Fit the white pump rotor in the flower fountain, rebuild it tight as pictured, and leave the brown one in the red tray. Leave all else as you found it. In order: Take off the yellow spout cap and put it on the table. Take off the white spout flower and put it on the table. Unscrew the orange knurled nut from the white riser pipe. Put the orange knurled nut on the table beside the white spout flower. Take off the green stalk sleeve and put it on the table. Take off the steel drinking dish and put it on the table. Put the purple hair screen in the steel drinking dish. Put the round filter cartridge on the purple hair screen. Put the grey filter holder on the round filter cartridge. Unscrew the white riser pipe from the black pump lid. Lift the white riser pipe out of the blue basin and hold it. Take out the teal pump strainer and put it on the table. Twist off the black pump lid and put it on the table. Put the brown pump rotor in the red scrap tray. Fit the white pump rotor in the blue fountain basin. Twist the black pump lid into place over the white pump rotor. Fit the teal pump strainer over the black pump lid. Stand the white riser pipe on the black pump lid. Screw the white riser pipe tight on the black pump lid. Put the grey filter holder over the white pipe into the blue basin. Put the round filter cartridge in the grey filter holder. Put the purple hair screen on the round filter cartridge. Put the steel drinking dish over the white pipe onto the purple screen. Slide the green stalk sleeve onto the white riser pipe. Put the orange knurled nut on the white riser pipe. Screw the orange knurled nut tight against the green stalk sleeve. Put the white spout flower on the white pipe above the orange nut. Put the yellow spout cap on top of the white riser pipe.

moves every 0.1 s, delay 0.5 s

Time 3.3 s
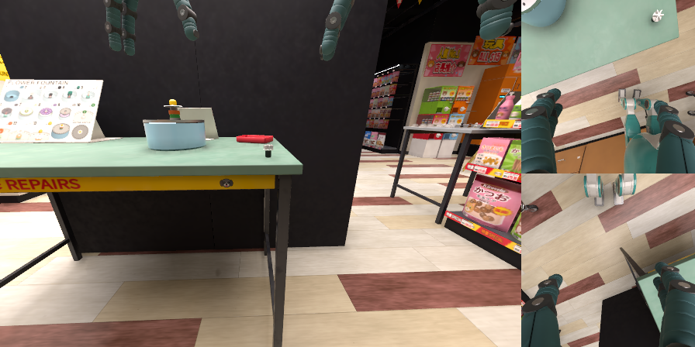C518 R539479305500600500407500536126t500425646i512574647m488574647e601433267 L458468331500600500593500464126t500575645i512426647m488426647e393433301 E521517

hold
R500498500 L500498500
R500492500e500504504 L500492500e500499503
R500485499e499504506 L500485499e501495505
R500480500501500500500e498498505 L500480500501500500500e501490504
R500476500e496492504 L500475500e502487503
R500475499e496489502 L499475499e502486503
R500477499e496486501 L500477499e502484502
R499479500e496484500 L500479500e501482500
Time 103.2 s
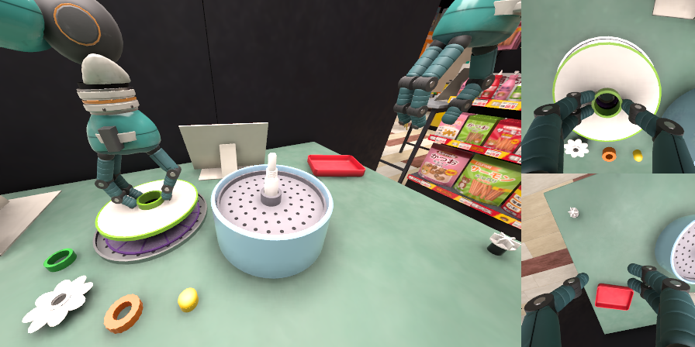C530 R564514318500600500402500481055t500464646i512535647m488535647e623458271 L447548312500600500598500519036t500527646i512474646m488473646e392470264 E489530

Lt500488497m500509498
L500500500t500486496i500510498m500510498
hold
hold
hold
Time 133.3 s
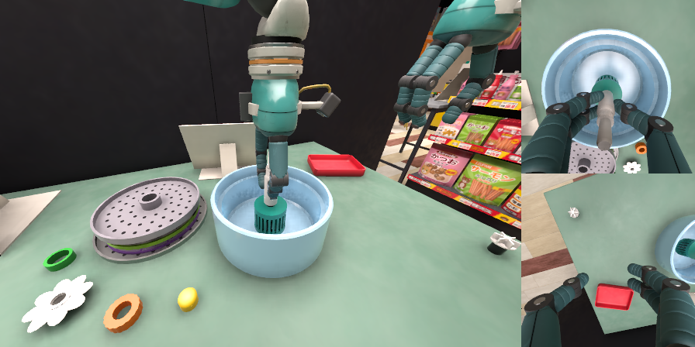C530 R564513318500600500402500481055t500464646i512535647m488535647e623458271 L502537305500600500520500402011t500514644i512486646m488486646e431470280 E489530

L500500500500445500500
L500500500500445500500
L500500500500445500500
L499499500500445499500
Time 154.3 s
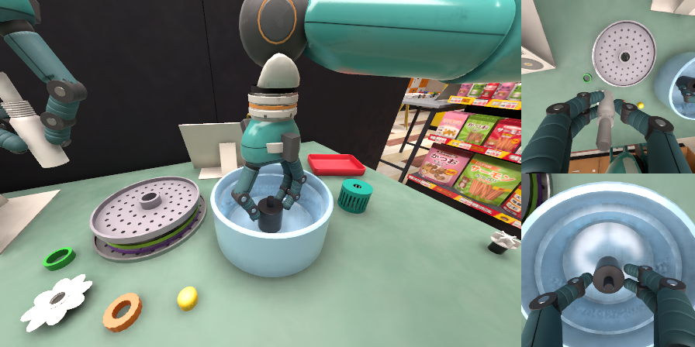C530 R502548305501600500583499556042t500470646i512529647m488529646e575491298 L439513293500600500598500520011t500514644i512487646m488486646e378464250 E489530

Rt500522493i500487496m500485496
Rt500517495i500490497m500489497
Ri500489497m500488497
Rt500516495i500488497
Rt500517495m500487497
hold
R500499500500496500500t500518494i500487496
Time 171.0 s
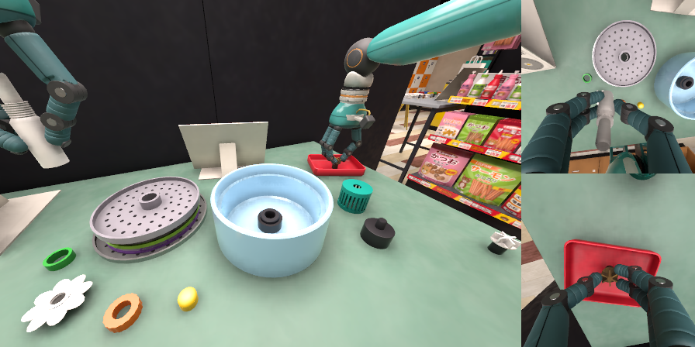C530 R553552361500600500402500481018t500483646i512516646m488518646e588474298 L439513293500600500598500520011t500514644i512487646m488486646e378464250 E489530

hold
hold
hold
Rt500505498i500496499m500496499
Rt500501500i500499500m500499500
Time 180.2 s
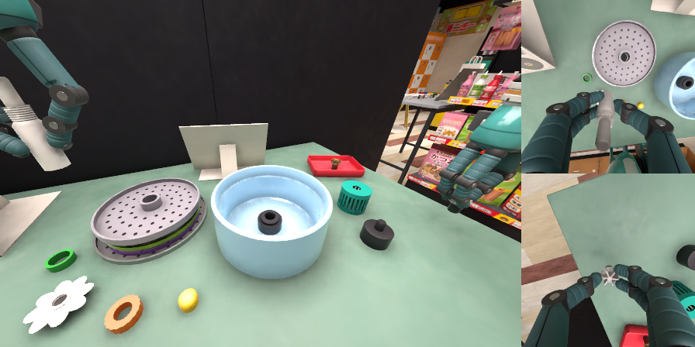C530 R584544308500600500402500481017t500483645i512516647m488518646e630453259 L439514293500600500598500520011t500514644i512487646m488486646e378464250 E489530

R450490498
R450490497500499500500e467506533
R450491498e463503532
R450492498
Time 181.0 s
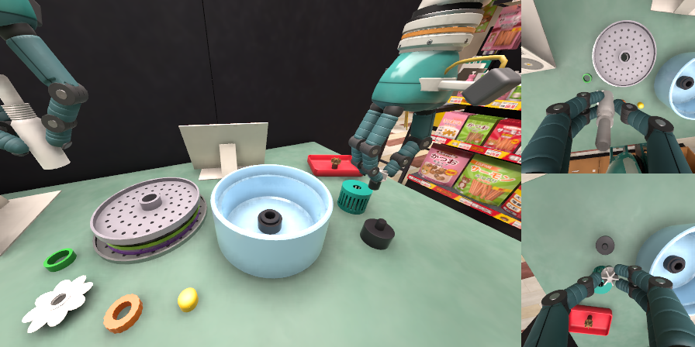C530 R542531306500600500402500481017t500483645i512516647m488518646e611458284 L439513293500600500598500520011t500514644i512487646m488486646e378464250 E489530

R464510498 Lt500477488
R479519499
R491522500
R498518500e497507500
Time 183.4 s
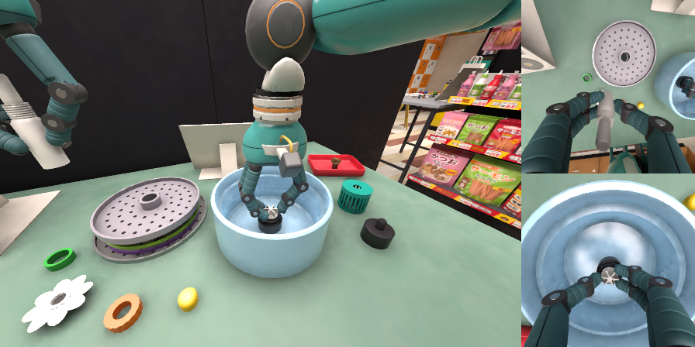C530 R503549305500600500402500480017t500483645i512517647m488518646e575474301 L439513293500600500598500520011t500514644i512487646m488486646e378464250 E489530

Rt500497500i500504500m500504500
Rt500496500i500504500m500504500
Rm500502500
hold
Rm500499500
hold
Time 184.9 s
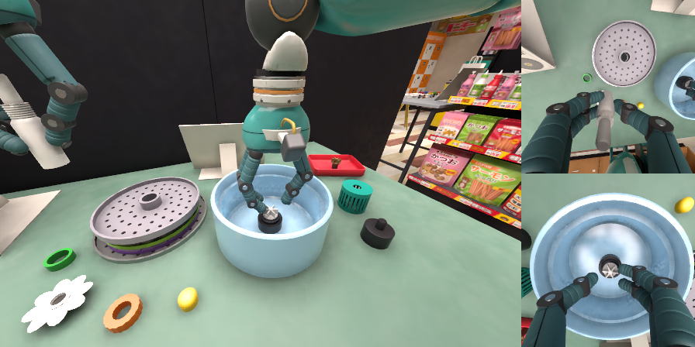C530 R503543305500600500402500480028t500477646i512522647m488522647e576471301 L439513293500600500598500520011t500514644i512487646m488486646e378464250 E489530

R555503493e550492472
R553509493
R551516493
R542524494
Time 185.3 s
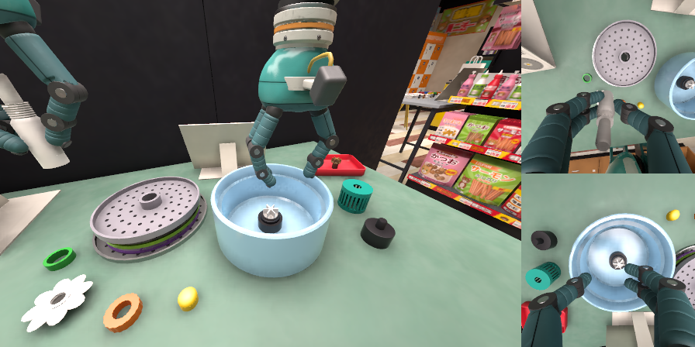C530 R511530304500600500402500480051t500465646i512533647m488533647e585462300 L439513293500600500598500520011t500514644i512487646m488486646e378464250 E489530

R526531496
R512532498
R504526500
R501517501
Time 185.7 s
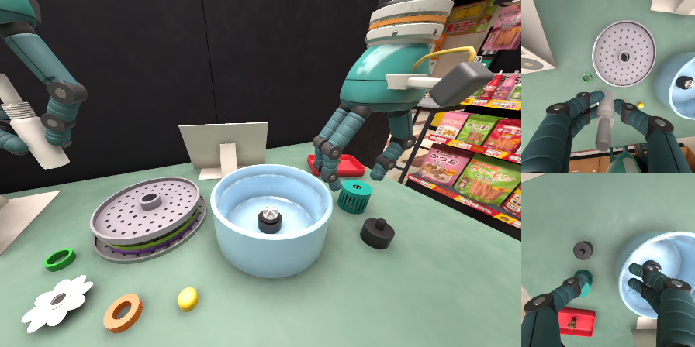C530 R534531301500600500402500480057t500462646i512537647m488537647e607459288 L439513293500600500598500520011t500514644i512487646m488486646e378464250 E489530

hold
hold
hold
R499500500
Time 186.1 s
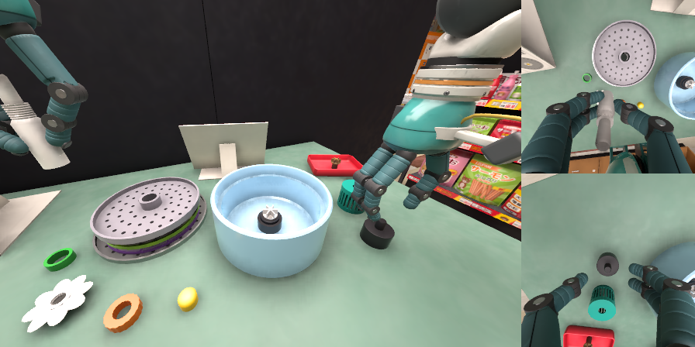C530 R547544299500600500402500480057t500462646i512537647m488537647e616462280 L439513293500600500598500520011t500514644i512487646m488486646e378464250 E489530

R499502500t500502500i500497500m500497500
R500509500t500505499i500496499m500496499
R500517500t500502500i500497500m500498500
R500517500t500507499i500495499m500495499
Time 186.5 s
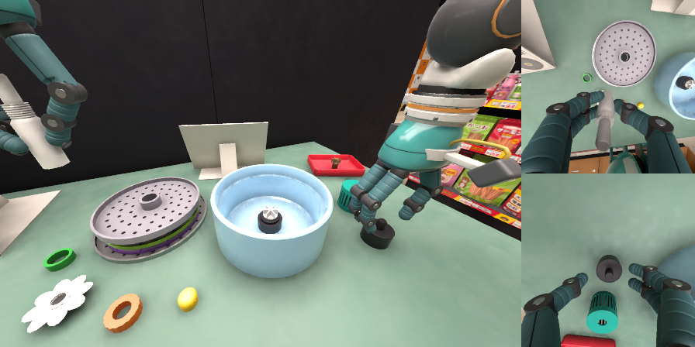C530 R547548299500600500402500480057t500462646i512537647m488537647e615465280 L439513293500600500598500520011t500514644i512487646m488486646e378464250 E489530

R500513500t500499500i500500501m500500501
R500507500i500501500
Rm500502500
R500500500
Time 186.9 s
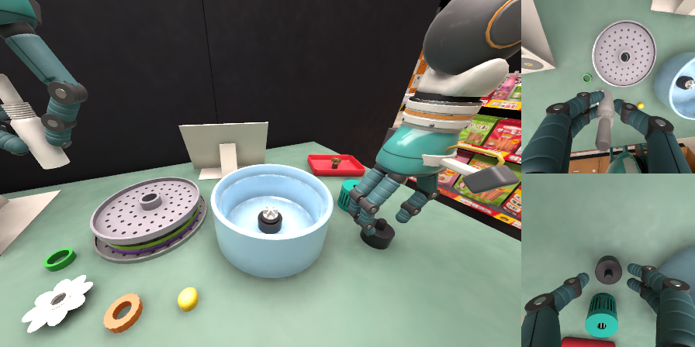C530 R547551299500600500402500480052t500465645i512534647m488534646e615466281 L439513293500600500598500520011t500514644i512487646m488486646e378464250 E489530

Rt500504500i500495500m500495500
Rt500505500
Ri500495500
Rt500505500i500495500m500495500
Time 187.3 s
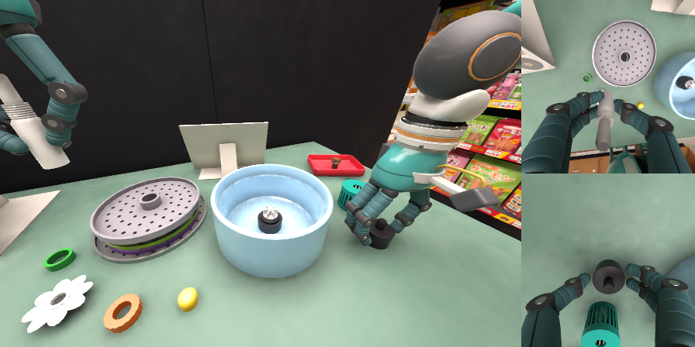C530 R547555299500600500402500480051t500466645i512534647m488534647e614469281 L439513293500600500598500520011t500514644i512487646m488486646e378464250 E489530

Rt500505500i500495500m500495500
Rt500505500i500495500m500495500
Rt500499500i500495500m500499500
Rt500504499i500497499m500496499
Rt500513496i500491497m500490497
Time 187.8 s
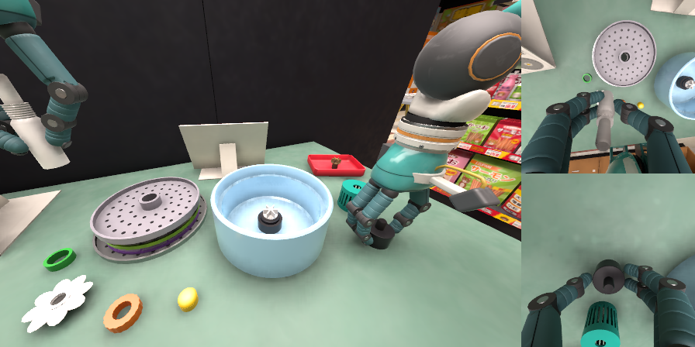C530 R547555299500600500402500480044t500469645i512530647m488530647e614469281 L439513293500600500598500520011t500514644i512487646m488486646e378464250 E489530

Rt500522492i500486495m500484495
Rt500523492i500485495m500483495
Ri500484496m500483495
Ri500484495
Rm500482495
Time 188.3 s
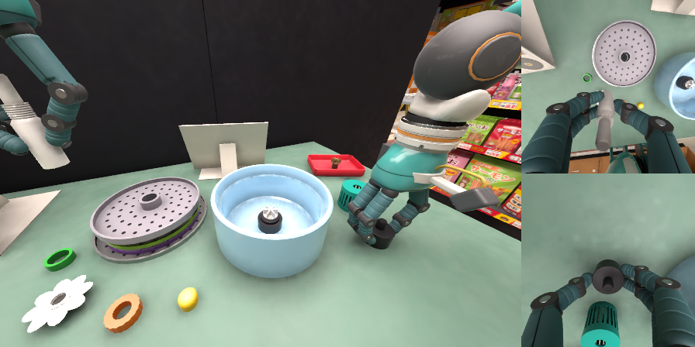C530 R547555299500600500402500480038t500471646i512525647m488527647e614469281 L439513293500600500598500520011t500514644i512487646m488486646e378464250 E489530

hold
R500498500
R499490500500497500500
R498479500500493500500e501485500
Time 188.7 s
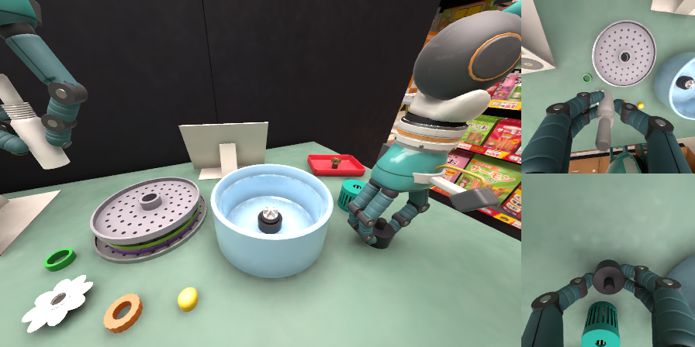C530 R547555299500600500402500480035t500474645i512525646m488526647e614469281 L439513293500600500598500520011t500514644i512487646m488486646e378464250 E489530

R494466501500483500500
R489458502500471500500
R479458502500459500500
R471463504500451500500
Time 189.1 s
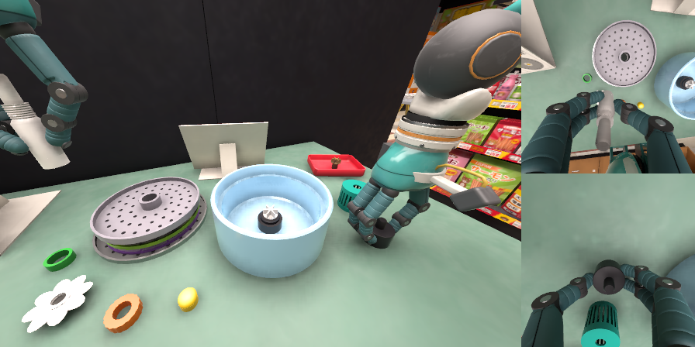C530 R547555299500600500402500480035t500474645i512525646m488526647e614469281 L439513293500600500598500520011t500514644i512487646m488486646e378464250 E489530

R466472505500447500500
R464480505500446499500e469494522
R463487505500446499500e466497522
R462492506500446500500e466501520
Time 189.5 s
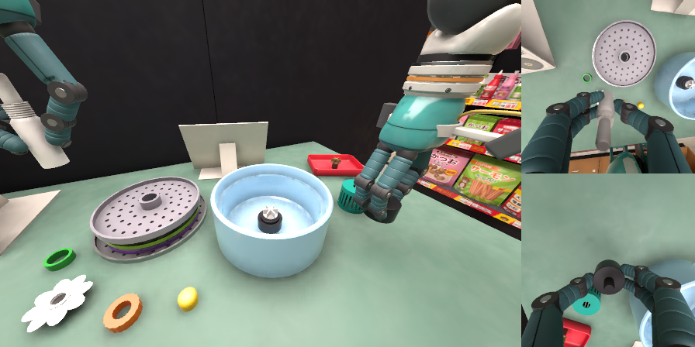C530 R543539299500600500415500448035t500474645i512525646m488526647e614461282 L439513293500600500598500520011t500514644i512487646m488486646e378464250 E489530

R462497505500446500500e466504519
R463500505500445500500e465505516
R466504505500446500500e467507513
R468507505501447501500e470507510
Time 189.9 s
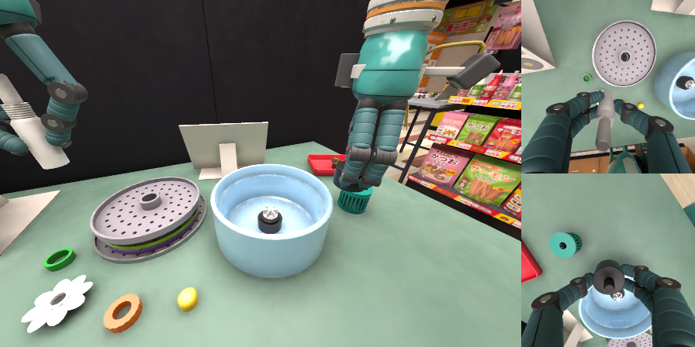C530 R528527302500600500479500402035t500474645i512525646m488526647e603458290 L439513293500600500598500520011t500514644i512487646m488486646e378464250 E489530

R475514504501450500500e476510508
R483515503501458500500e483510505
R492518501500475501500e491510502
R498517500e498510500
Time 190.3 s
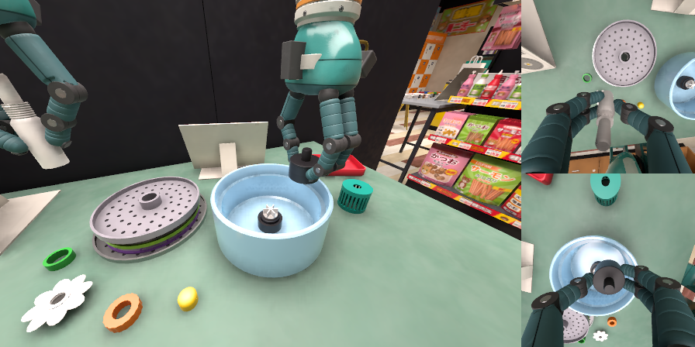C530 R512526304500600500558499419035t500474645i512525646m488526647e587459298 L439513293500600500598500520011t500514644i512487646m488486646e378464250 E489530

R500511500
R500504500
hold
hold
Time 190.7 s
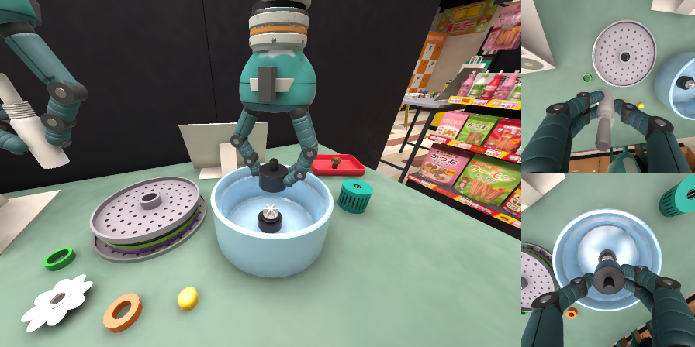C530 R502532305500600500596500473035t500474645i512525646m488526647e576463302 L439513293500600500598500520011t500514644i512487646m488486646e378464250 E489530

R501510500500500499500
R501519499
R500523499
R500521501
R500517501
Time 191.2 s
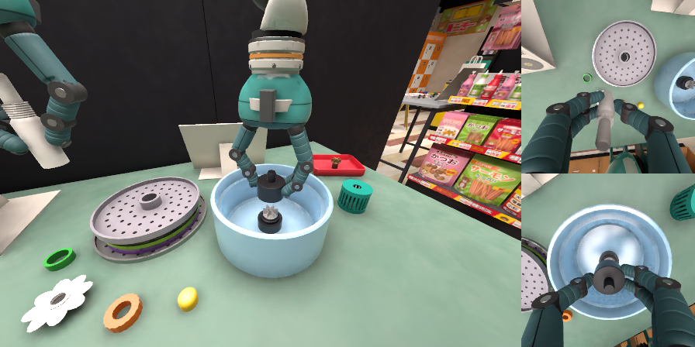C530 R502536305499600500597501476035t500474645i512525646m488526647e576466302 L439513293500600500598500520011t500514644i512487646m488486646e378464250 E489530

R500511500
R500505500
hold
hold
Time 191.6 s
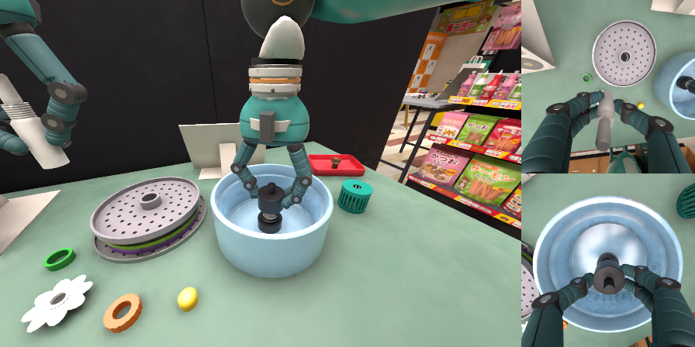C530 R502543305500600500597500476035t500474645i512525646m488526647e575469302 L439513293500600500598500520011t500514644i512487646m488486646e378464250 E489530

R500502499
R500503500
R500500500
hold
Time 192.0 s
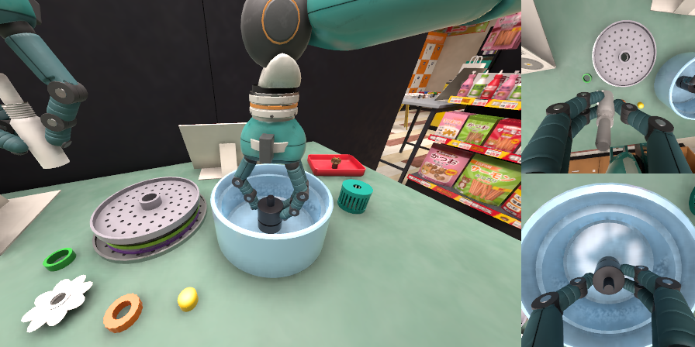C530 R502548305500600500597500476035t500473645i512524646m488526647e574473302 L439513293500600500598500520011t500514644i512487646m488486646e378464250 E489530

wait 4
R501501499500523500500
R501501499500546500500
R501501500500553501500
R501501500500554501500
R501501499500554500500
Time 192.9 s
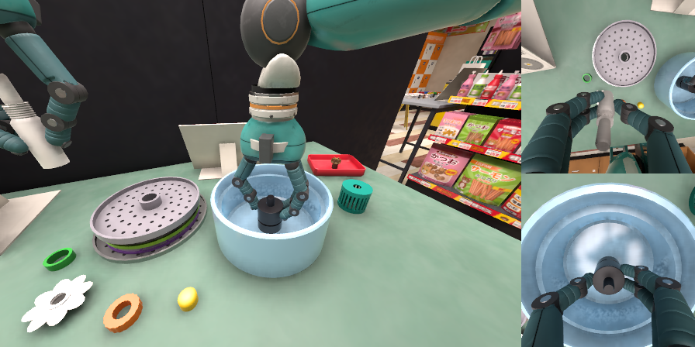C530 R502548305500600500597500476035t500473645i512524646m488526647e574473302 L439513293500600500598500520011t500514644i512487646m488486646e378464250 E489530

R501501499500554500500
R501501499500554500500e501504499
R501501499500554500500
R501501499500553500500
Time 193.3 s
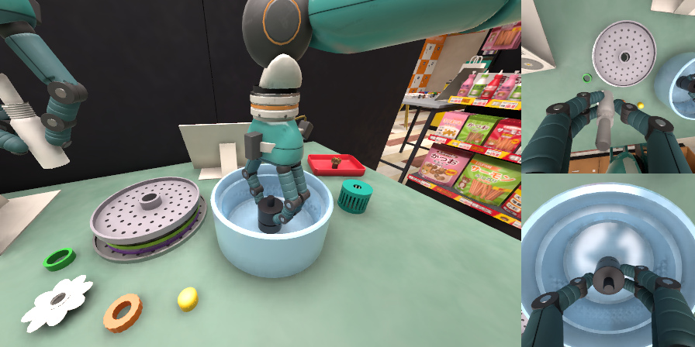C530 R502549305500600500563500422035t500473645i512524646m488526647e575475301 L439513293500600500598500520011t500514644i512487646m488486646e378464250 E489530

R501501499500553500500
R501501499500554499500
R501501499500554499500
R501501499500554500500
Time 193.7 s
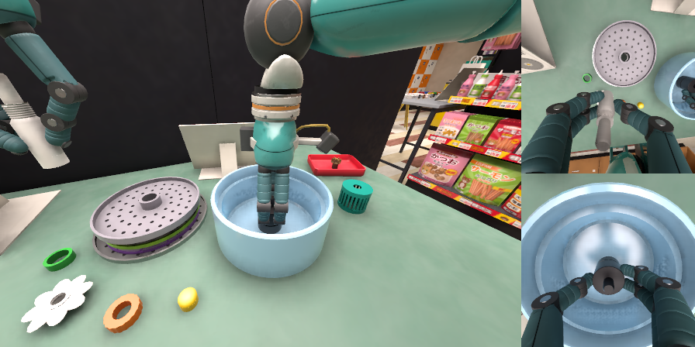C530 R502549305500600500485500401035t500473645i512524646m488526647e576478301 L439513293500600500598500520011t500514644i512487646m488486646e378464250 E489530

R501501499500554500500e501506498
R501501499500554500500
R501501499500554499500
R501501499500554499500
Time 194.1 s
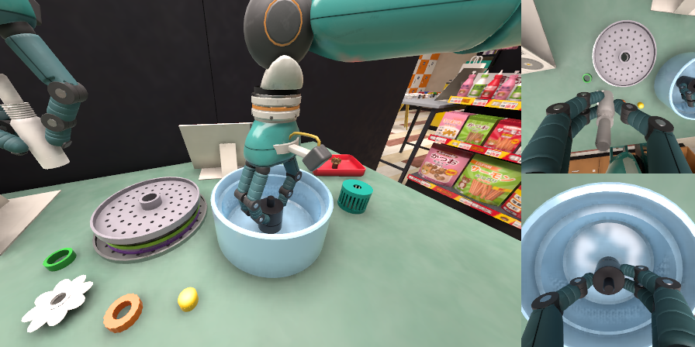C530 R502549305500600500418500443035t500473645i512524646m488526647e576481300 L439513293500600500598500520011t500514644i512487646m488486646e378464250 E489530

R501501499500554500500
R501501499500554500500
R501501499500550500500
R501501499500531500500e499504499
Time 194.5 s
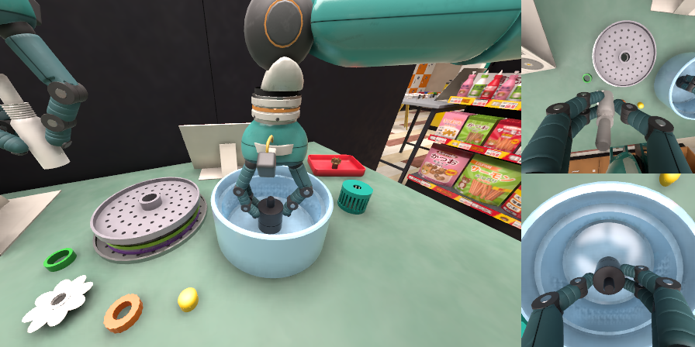C530 R502549305499600500403499522035t500474645i512524646m488526647e577484299 L439513293500600500598500520011t500514644i512487646m488486646e378464250 E489530

hold
hold
hold
R501501499499510499500t500526490i500479493m500477492
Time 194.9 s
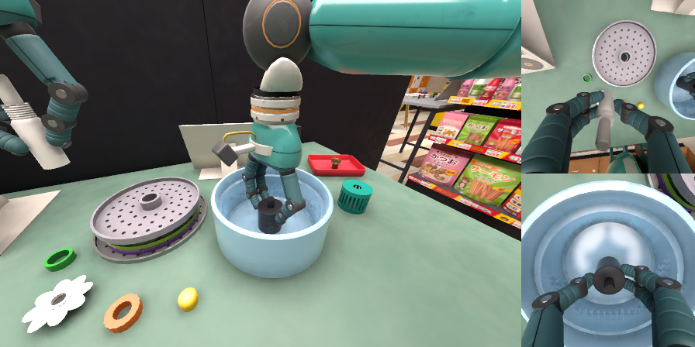C530 R502549305500600500449499586035t500474645i512525646m488526647e576489298 L439513293500600500598500520011t500514644i512487646m488486646e378464250 E489530

R500501499499520500500t500528489i500478492m500475491
R500501500500523500500i500477492
R500501500500523500500
R500501500500523500500
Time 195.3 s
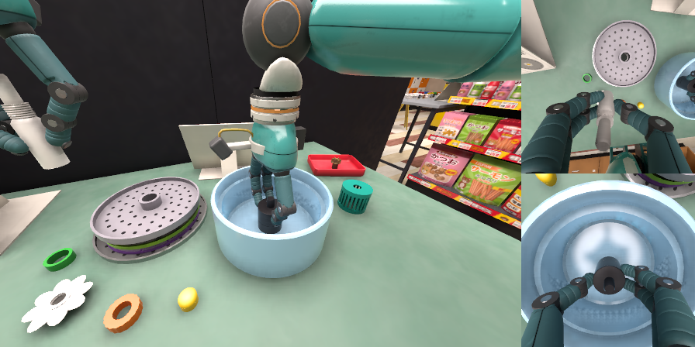C530 R502549305500600501466499594035t500474645i512525646m488526647e576490297 L439513293500600500598500520011t500514644i512487646m488486646e378464250 E489530

R501501499499522500500
R501501499499516500500
R501501499500509500500
R501501499500504500500
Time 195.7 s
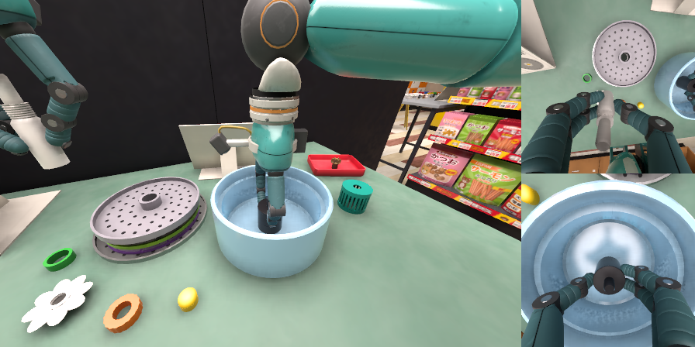C530 R502549305500600501494499600034t500474645i512525646m488526647e576492297 L439513293500600500598500520011t500514644i512487646m488486646e378464250 E489530

R501501500500502500500
R501501500499502500500
R501501499499503500500
hold
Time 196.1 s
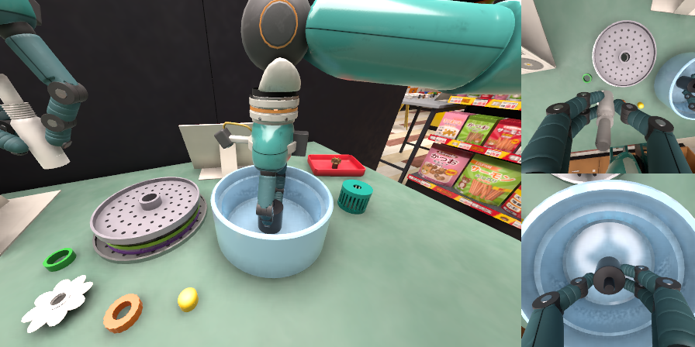C530 R502549305500600500521500598034t500474645i512524646m488526647e576494296 L439513293500600500598500520011t500514644i512487646m488486646e378464250 E489530

R501501499500502499500
R501501499500502499500
R501501499500502500500
R501501499499502500500
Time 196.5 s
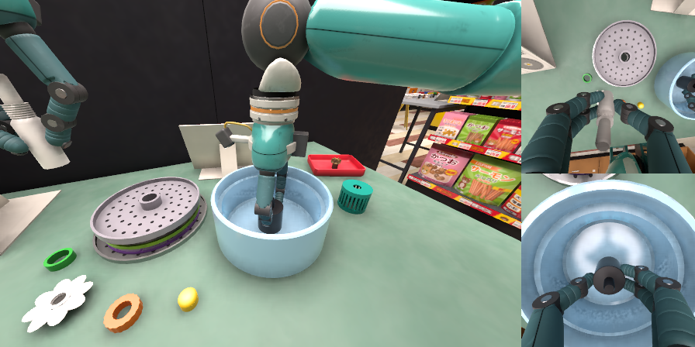C530 R502549305500600500524500597034t500474645i512524646m488526647e576494296 L439513293500600500598500520011t500514644i512487646m488486646e378464250 E489530

R501501500499503500500
hold
R501501499500502500500
R501501499500504500500
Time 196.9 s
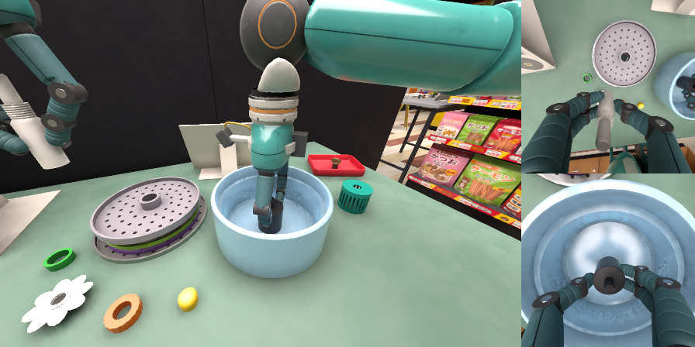C530 R502549305500600501527499596034t500474645i512524646m488526647e575495296 L439513293500600500598500520011t500514644i512487646m488486646e378464250 E489530

R501501499500505500500
R501501499500505500500
R501501500499506500500
R500500500500498500500
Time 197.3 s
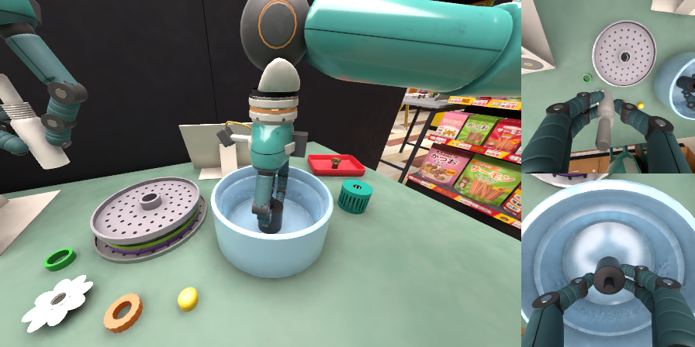C530 R502549305500600500529500596034t500474645i512524646m488526647e575495296 L439513293500600500598500520011t500514644i512487646m488486646e378464250 E489530

hold
hold
hold
hold
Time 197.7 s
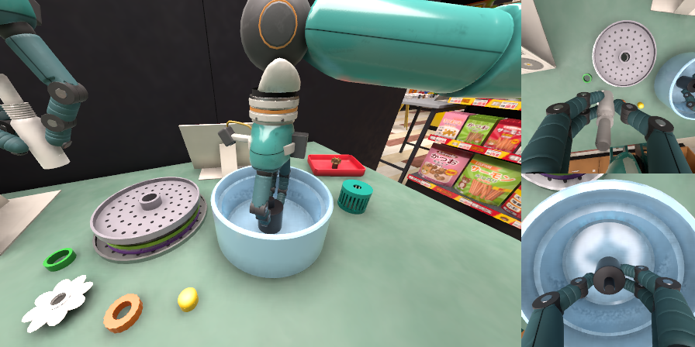C530 R502549305500600501535499594034t500474645i512524646m488526647e576495296 L439513293500600500598500520011t500514644i512487646m488486646e378464250 E489530

Rt500515496i500488497m500487497
Rt500501500i500499500m500499500
Rt500499500i500501500m500501500
Rt500498500i500503500m500502500
Rt500497500i500503500m500503500
Rt500494500i500506500m500505500
Rt500494500i500506500m500505500
Rt500496500i500504500m500503500
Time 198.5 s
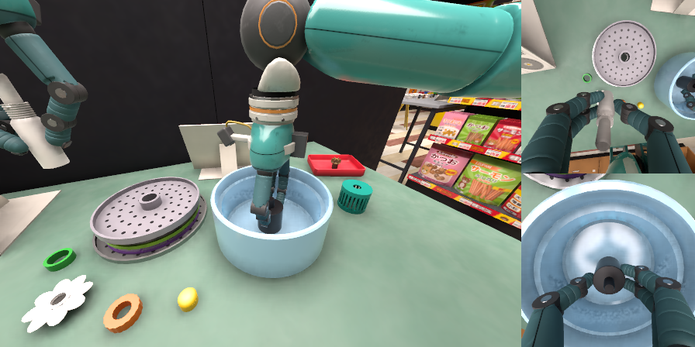C530 R502549305500600501532499595037t500472645i512526647m488527647e575495296 L439513293500600500598500520011t500514644i512487646m488486646e378464250 E489530

hold
hold
R500495500
R500486500
R500477500
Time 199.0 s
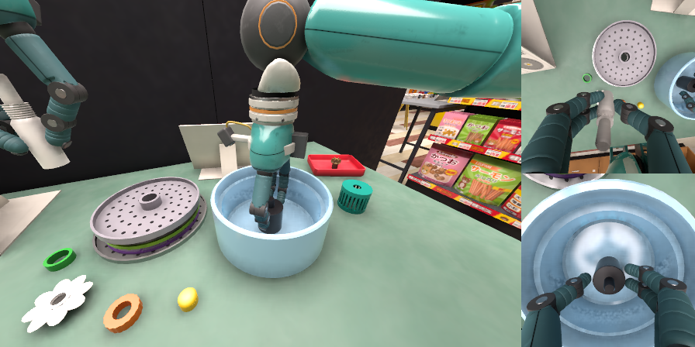C530 R502549305500600501532499595049t500467645i512532647m488532647e575495296 L439513293500600500598500520011t500514644i512487646m488486646e378464250 E489530

R500471500
R502470501500496500500t500492500i500509500m500509500
R505472501500488500500t500490500i500511500m500511500e505473507
R514478504499475499500e514469505
R526486510499461499500e526476498
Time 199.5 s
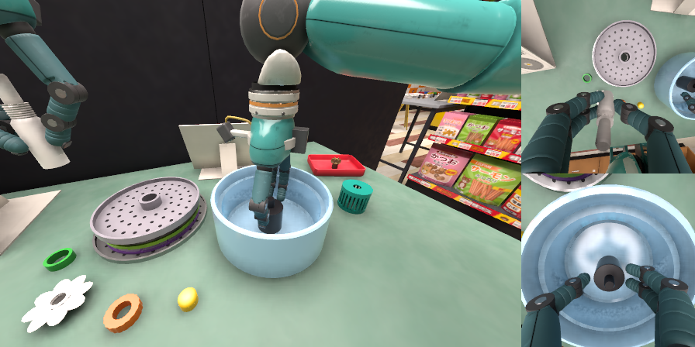C530 R501546305500600501533499595050t500466645i512533647m488533647e575494296 L439513293500600500598500520011t500514644i512487646m488486646e378464250 E489530

R536492513499453500500
R542497514500450500500
R544501515500449500500
R543503515500451500500
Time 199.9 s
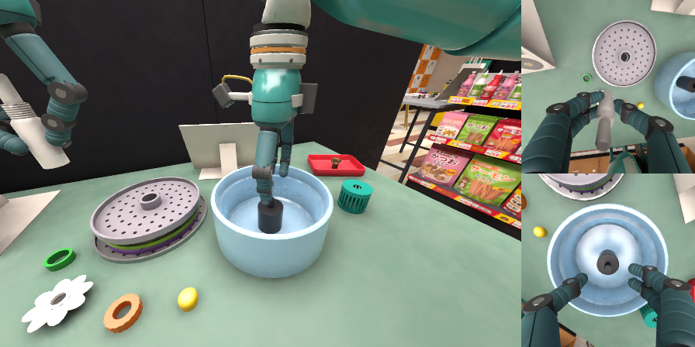C530 R503534305500600501524499597061t500460645i512539647m488539647e576486299 L439513293500600500598500520011t500514644i512487646m488486646e378464250 E489530

R542506515500452500500
R541510514500451499500
R539515513500452499500
R532519511500456500500
